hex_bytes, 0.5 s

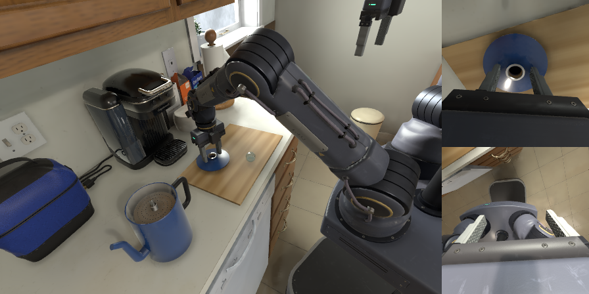R 401 204 664, 0 100 0, 78 0 63, 110. L -89 511 608, 0 100 0, 78 0 62, 54. Base. Camera 549, -7 62 78, 99 11 0

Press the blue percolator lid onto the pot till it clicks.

8008008008008008000008008008008017F67FFFDA800800800
